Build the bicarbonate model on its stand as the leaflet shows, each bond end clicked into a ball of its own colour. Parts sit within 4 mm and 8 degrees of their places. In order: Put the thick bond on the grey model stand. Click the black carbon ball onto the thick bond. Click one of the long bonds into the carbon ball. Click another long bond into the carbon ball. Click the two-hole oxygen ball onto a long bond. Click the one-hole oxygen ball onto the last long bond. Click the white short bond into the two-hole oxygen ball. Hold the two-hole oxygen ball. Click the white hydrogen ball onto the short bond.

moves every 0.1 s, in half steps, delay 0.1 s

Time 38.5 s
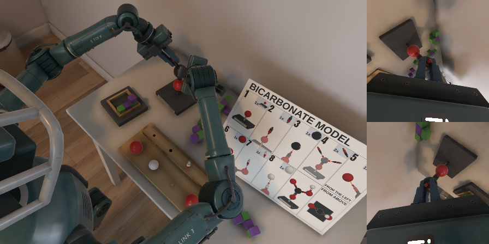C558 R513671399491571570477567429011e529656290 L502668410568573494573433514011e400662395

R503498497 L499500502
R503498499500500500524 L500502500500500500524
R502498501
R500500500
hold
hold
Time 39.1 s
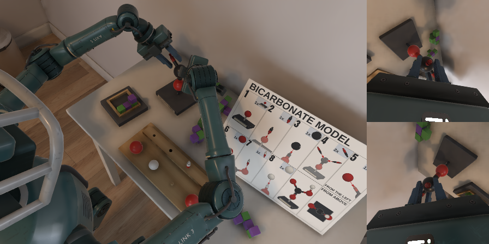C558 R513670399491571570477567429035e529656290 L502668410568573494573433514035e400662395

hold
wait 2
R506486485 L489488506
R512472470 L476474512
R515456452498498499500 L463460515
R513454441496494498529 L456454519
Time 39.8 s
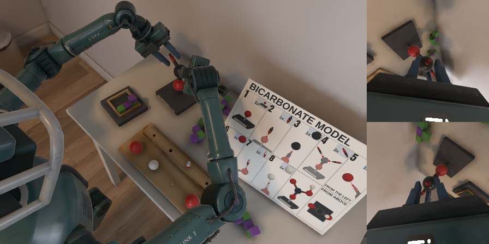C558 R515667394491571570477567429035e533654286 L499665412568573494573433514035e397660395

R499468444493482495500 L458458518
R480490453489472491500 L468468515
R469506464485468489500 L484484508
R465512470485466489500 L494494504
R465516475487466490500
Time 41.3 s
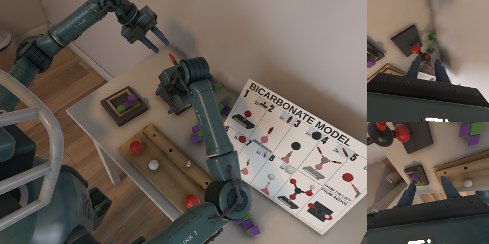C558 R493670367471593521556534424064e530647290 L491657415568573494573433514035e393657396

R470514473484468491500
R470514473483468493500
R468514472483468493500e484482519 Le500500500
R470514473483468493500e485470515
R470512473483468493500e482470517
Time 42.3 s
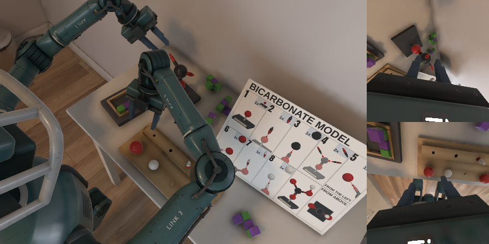C558 R477678352485596477593505464064e520636300 L491657415568573494573433514035e393657396

R475548470484474496500e479482515
R483552478491484496500
R492548488
R498530495
R501510498
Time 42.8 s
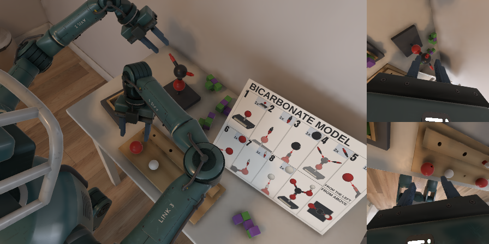C558 R472690346493594466598500479064e518637302 L491657415568573494573433514035e393657396

hold
hold
R500516500500502500500
R501536498500504500500
R502548494500504500500
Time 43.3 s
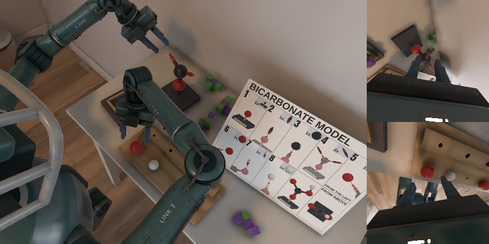C558 R473694346492594467597500477064e518639302 L491657415568573494573433514035e393657396

R500552494
R499544493
R498534495
R500526496
R500522496
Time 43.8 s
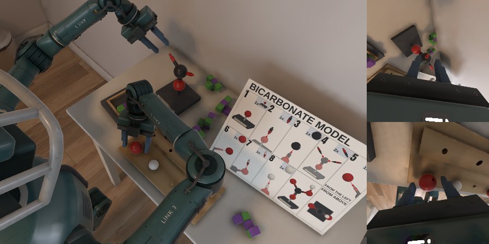C558 R472705344492594467597500477064e519644301 L491657415568573494573433514035e393657396

hold
R500502500
R499500502500500500460
R500500500500500500460
R500500500500500500460
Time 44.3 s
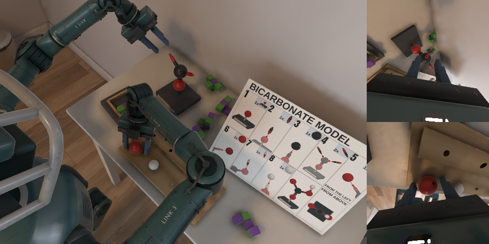C558 R472706344492594467597500477050e519645301 L491657415568573494573433514035e393657396

R500500500500500500460
R500500500500500500460
R500500500500500500490
R500500500500500500490
R500500500500500500490
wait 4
R500484500
R500464500
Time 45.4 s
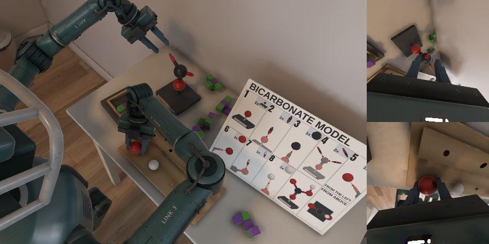C558 R472705344492594467597500477040e519645301 L491657415568573494573433514035e393657396

R500444500
R503428499
R516416498505498498500
R532410496513496495500 L501500498502500501529
R554420494523496492500 L502502484506504500500
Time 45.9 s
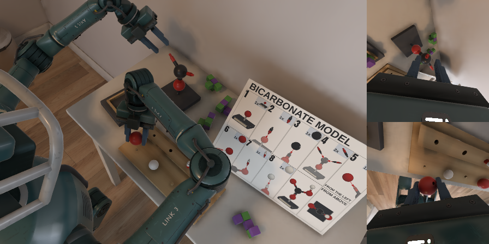C558 R476686344494596472597500478040e522634298 L491657415568573494573433513038e393657396

R570434492529494488500 L507506466511512500500
R577444492531492487500 L511512446515520500500
R580446494531492487500 L514514430520524498500
R578448493531492487500 L512514423523526496500
R578446493533492488500 L513516421525528497500
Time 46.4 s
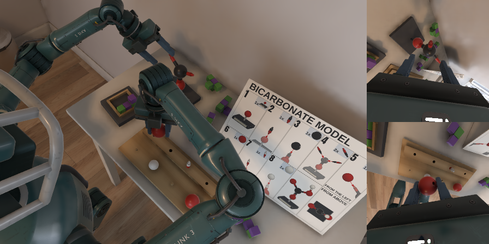C558 R496669342506600500598494484040e534624280 L493660400568573494573432490064e393659396

R578446493533492488500 L515516420524528499500
R578446493533492488500 L515516422524528499500
R577446492531492487500 L514514424522528498500
R577444492531492487500 L513516421522528498500
R577442492533492488500e518498419 L514516419525528497500
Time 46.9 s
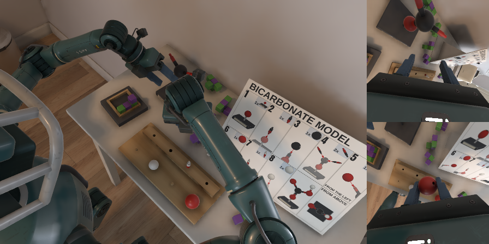C558 R517654340516594531598487489040e542622259 L497664379567574493565437456064e396661395

R577444492533492488500 L515516422523528496500
R577444492532490485500 L515514422522528498500
R577444492531490487500 L515514422522528498500
R577442492531492487500 L514516419525528497500
R570444492531492487500 L513516421523528496500
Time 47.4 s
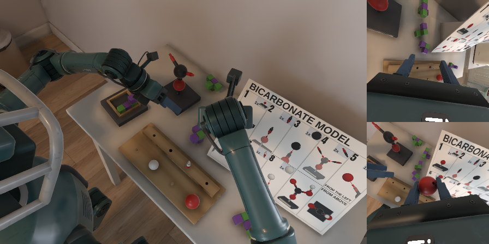C558 R538639338523578558597478492040e545626239 L501668358567574493548449428064e405662393

R557454493526494489500 L514514424523528496500
R541468495517496494500 L514514424523528496500
R522482498510498497500 L513516421523528496500
L513516421522528498500
L513514421522528498500
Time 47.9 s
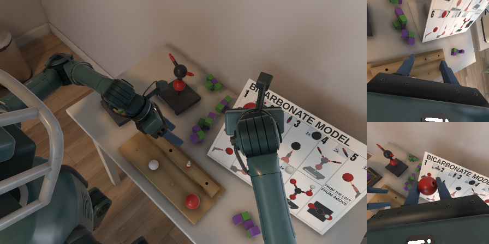C558 R548631336524567570596474492040e545629232 L505673336567574492525467409064e418662389

L515516422523528496500
L514516424523528496500
L515514422523528496500
L515516422523528496500
L515522422522528498500
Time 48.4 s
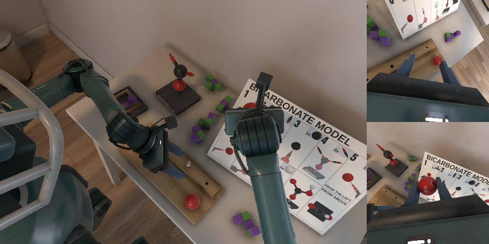C558 R547632337524567570596474492040e545629232 L509677315567574491499488401064e433659381

L521536428520526498500
L525550439516522498500
L522556462509512499500
L518550483503504499500
R500500500 L510528497
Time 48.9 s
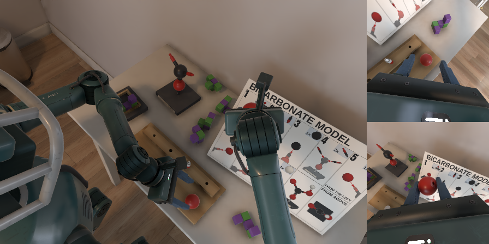C558 R547632336524567570596474492040e545629232 L515689302566575490484501401064e442662372

hold
hold
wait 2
L504516500e500500500
L511532500
L513542499
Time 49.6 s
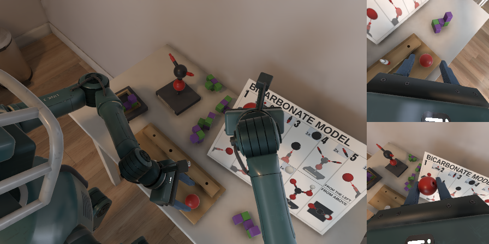C558 R547632336524567570596474492040e545629232 L516693302566574490484500401064e442663372

L514544497
L512538496
L510528497
L508522497
L507518499
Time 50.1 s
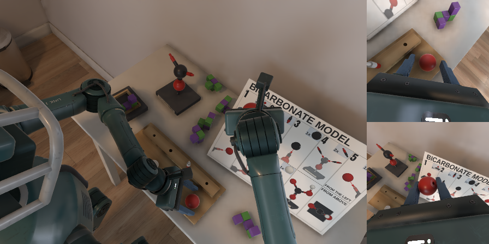C558 R547632336524567570596474492040e545629232 L519702301566574489484500401064e442668370

L504510500
hold
hold
L500500500500500500460
L500500500500500500460
L500500500500500500460
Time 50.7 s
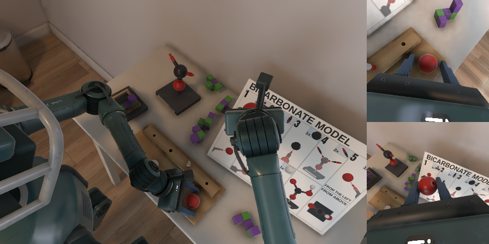C558 R547632336524567570596474492040e545629232 L520704301566574489484500401058e442669369

L500500500500500500460
L500500500500500500460
L500500500500500500490
L500500500500500500490
L500500500500500500490
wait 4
L500482500
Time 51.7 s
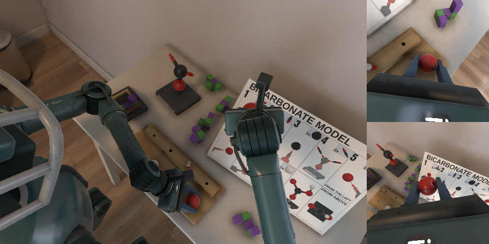C558 R547632336524567570596474492040e545629232 L520704301566574489484500401042e442669369

L500462500
L500438500
L500422506498498499500
L494414526493492501500
R499500502501498498500 L487420549487482501500
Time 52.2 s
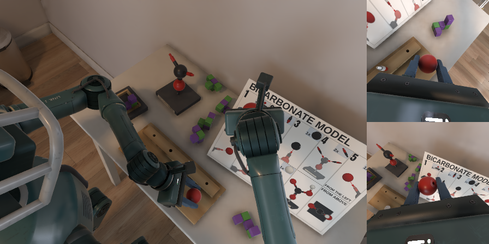C558 R547632336524567570596474492040e545629232 L519687303566574489486498401042e443661371

R495504511500494496500 L481438568482474501500
R491510522500486494500 L479460578478470502500
R486516535500478489500 L477472583477470504500e444504546
R482520544502472486500 L477476583477470504500e444502542
R480520550502468486500 L477474582478470502500e446502536
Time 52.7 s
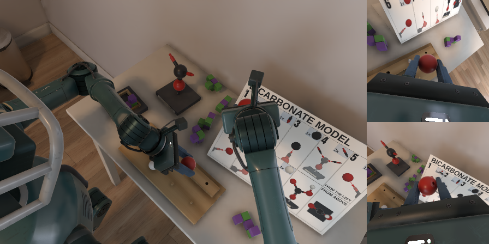C558 R544635344519565573594466507040e546630236 L513676324567574492512478403042e430660383

R480522550502468486500 L477476582478470502500
R478522549500468483500 L476476581478470502500
R478522549500468483500 L476474581478470502500
R478522547502466484500 L477474582477470504500
R480522548502466484500 L477476582475470503500
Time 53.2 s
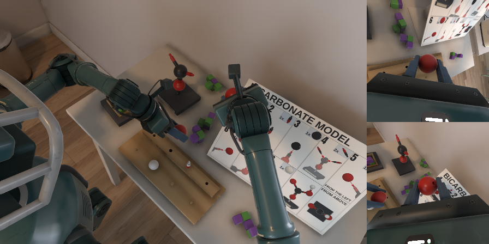C558 R539641357505563577581453534040e547634245 L507669346568573495538459417042e416661390

R480522550502468486500 L477476582476470501500
R478522549502468486500 L476474581478470502500
R478522547502468484500e495506539 L476474581478470502500
R479522546500468483500 L477476582478470502500
R478522547500468483500 L476476581478470502500
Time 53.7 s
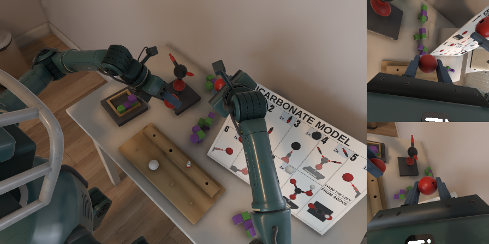C558 R533647370490563577560442555040e545636257 L500662368568573498559443442042e403661394

R478524547502468484500 L476474581476470501500
R478524547502468484500 L476474579476470501500
R478526547500468483500 L476476581478470502500
R475534550502468484500 L477476582478470502500
R474542552502472486500 L477474582476472501500
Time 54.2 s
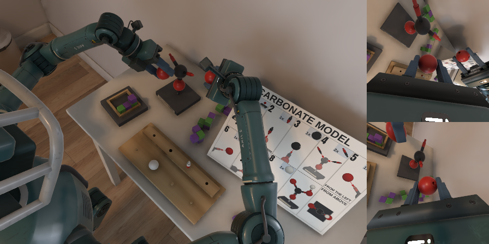C558 R527655383477565572531434569040e541641272 L494655390567574500571435475042e396658396

R477544540501482492500 L476474581476472501500
R481540525 L476476579478470502500
R491526511 L480484576478470502500
L484496565478472500500
L496516535487482501500
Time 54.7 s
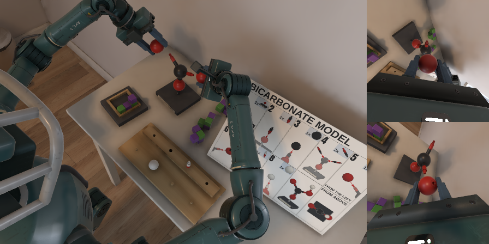C558 R523663390473566571523433571040e538644278 L488650410567574501574433509042e393655397

L509534504496492500500
L510528491
L504510495
hold
hold
L508510512
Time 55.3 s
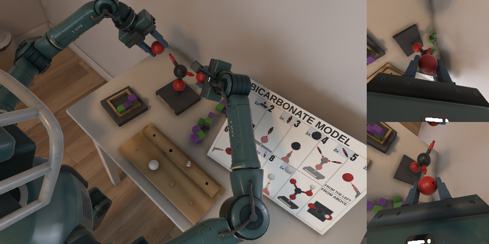C558 R523663390473566571523433571040e538644278 L489655410567575502574434513042e392658396

R498500499 L515520526498500499500
R493504501 L519526534
R488508504501500498500 L518524535
R485508505 L518522529
R489506506 L516518519
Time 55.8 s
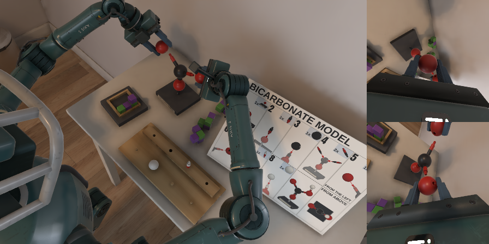C558 R521664390474566571522433571040e538645278 L494660418567574501574434514042e396659396

R491504505 L511512509
R493504506 L507508499
R495504507 L505506493
R496504505 L505504493
R496504505 L507504494
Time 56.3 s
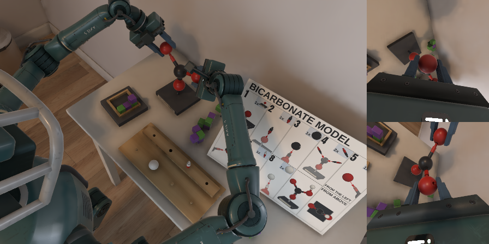C558 R519665392474566571522433571040e537645280 L496663419567574501574434514042e398660395

R496504505 L507506492
R496504505 L506506490
R495502507 L506504491
R495502507498500499500 L505502493502500501500
R493504506 L507504494
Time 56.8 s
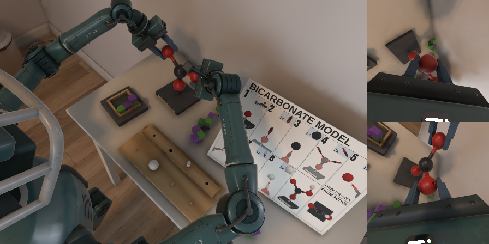C558 R518666393474566571522433571040e536645281 L498664417567574502574434514042e398660395

R493504506 L507506492
R493504506 L508508490
R493504508 L511510489
R492506510 L512512487
R489506511 L512512486
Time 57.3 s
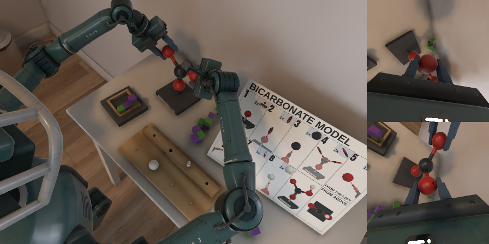C558 R518667394475567570522433571040e536645282 L498664417567574503574434514042e399660395

R487508512 L513514484
R486510514
R483510515
hold
hold
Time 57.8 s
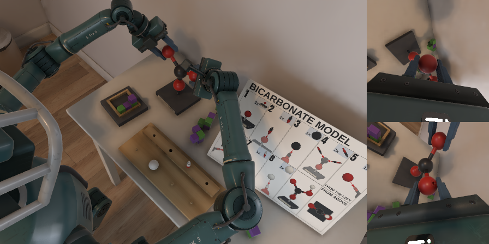C558 R518667394475567570522433571040e536645282 L498664416566575504574434514042e398660395

R484512513
hold
R485510511 L514512486
R489506506 L510508491
R495502502 L506504496
R499498497 L502500501
R502496496 L499498502
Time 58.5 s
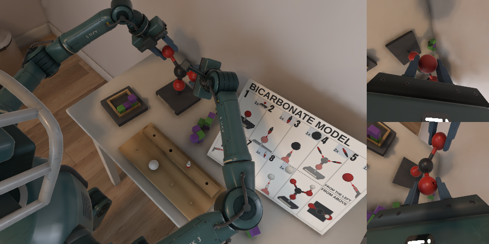C558 R517667394475567570522433571040e536645282 L498664417566575502574434513042e399660395

R502496496
L497496503
hold
hold
R501496498 L500498500
R500498500500500500524 L501500498500498500522
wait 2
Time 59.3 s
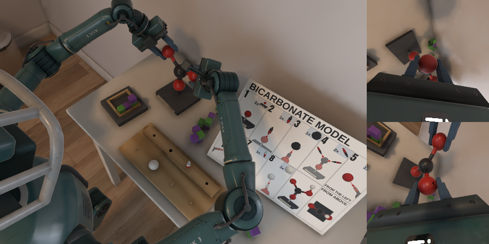C558 R517667394474566570522433571046e536645282 L498664416566575502574434514048e399660395

hold
hold
hold
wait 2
R504488484 L487486505
R510474470 L472470510
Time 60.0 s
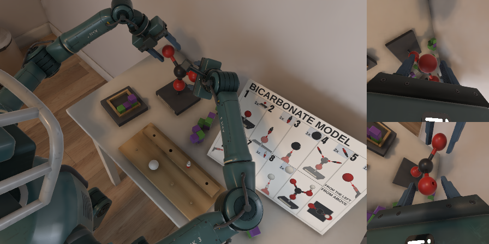C558 R517666394474566570522433571064e537645281 L498664416566575502574434514064e398660395

R516456455501502503500 L454450512503502499500
R517452448500506506500 L448446505504506500470
R514462460497514512500 L467466480513516501500
R506480479494522519500 L493494449521524502500
R501494492493526523500 L510512433525528502500
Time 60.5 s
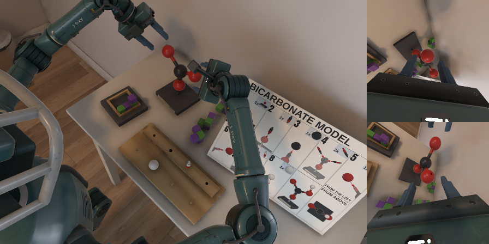C558 R521656383475565572532436570064e541641271 L488654415567575502574433503044e392657396

R499498497493528523500 L515516431525528502500
R497500501495528524500 L515518431525528502500
R497502503495526524500 L515518431523528501500
R497502503495526524500 L517518431523528501500
R497502503495528524500 L517520431523528501500
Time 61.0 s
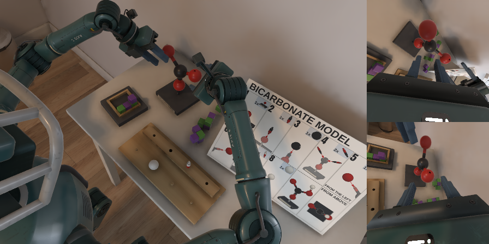C558 R521656383480564574562450561064e542640270 L492658396566575503572438468034e393659396

R497504503493528523500 L516520429525530502500
R497502503494526521500 L515518431523528501500
R497502501495520517500 L515516431523528501500
R497502501497514512500 L516518429523528501500
R500502500500508506500 L516516429524530499500
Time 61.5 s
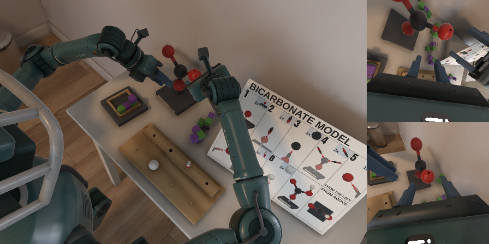C558 R520657383484565575582466546064e542639270 L496663377566575503560450438034e399661395

R500500500 L515518431524530499500
R500500500 L517518431523528501500
L518518430523528501500
L516518429523528501500
L515516431524528499500
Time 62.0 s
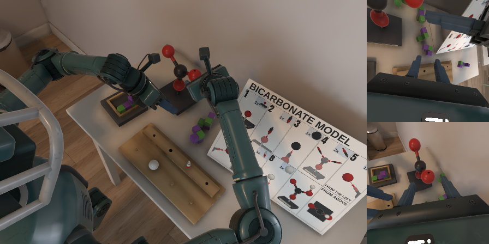C558 R520657383485564575584467544064e542639270 L501668358566575502540467414034e408661393

L515516431524528499500
L515518431523530501500
L516520429523530501500
L517524431523528501500
L522538436522526500500
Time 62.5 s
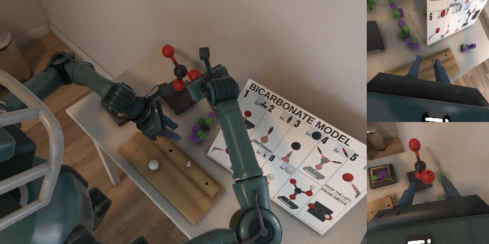C558 R520657383485564575583467544064e542639270 L505674339567575501515489402034e421660388

L527552444520522499500
L526556468511514500500
L520550489e506518491
L511530500
L502510501
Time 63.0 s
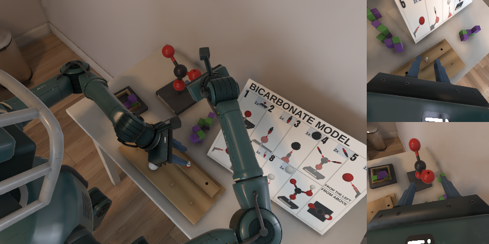C558 R520657383485564575583467544064e542639270 L511686330566575501501500400034e426664384

hold
hold
R498512510 L506514500
R498524521 L513530501
R496532531 L515542500
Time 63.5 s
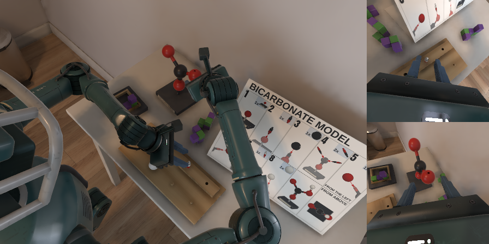C558 R519659385485564575583468544064e541640272 L513690330567575501501500400034e426666384

R493530534 L516544498
R492526529 L513536499501500498500
R496522524 L511528500
R497516518 L508520501
R498514516 L506518500
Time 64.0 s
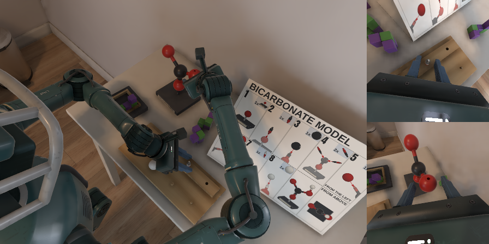C558 R518666393485564575583467545064e538643278 L516699330567574501501500400034e426670382

L503510499
hold
hold
R500500500500500500460 L500500500500500500466
R500500500500500500460
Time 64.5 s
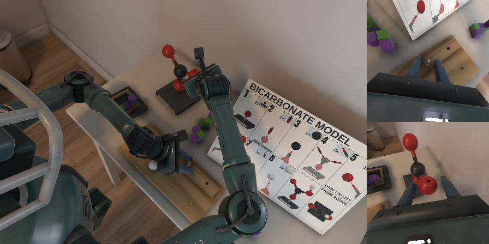C558 R518667394485564575583467545063e537644279 L517700330567574501501500400028e426671381

R500500500500500500460
R500500500500500500460
R500500500500500500460
R500500500500500500490
R500500500500500500490
R500500500500500500490
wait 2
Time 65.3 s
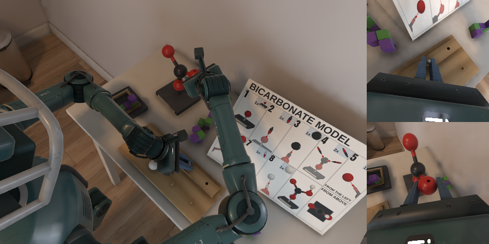C558 R518667394485564575583467545042e537644279 L517700330567574501501500400010e426671381

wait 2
L500482500
L496466500
L476454495
L455450488
L439436486
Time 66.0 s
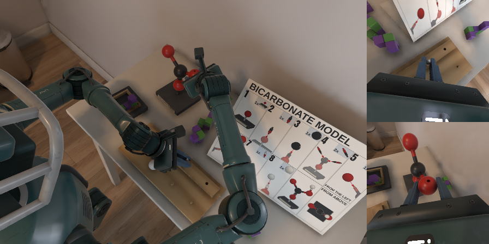C558 R518667394485564575583467545042e537644279 L512691329567574501501500400010e426667383

L434426488
L445412497498500499500e486450523
L459402505496500498500
L467398512496500498500
L472396517496500498500
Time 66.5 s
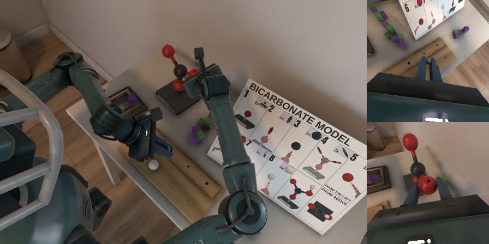C558 R518667394485564575583467545042e537644279 L498667329568573499501498400010e422655388

L477398525495498496500
L479402537495498496500
L483416558495500496500
L489428575493500495500
L495450591493500495500
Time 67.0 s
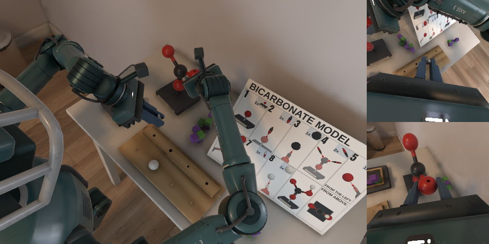C558 R518667394485564575583467545042e537644279 L492643341571570496502493400010e413645393

L502470600494500493500
L506488606494498493500
L511498606495498496500
L517504606495500496500
L524506605495500496500
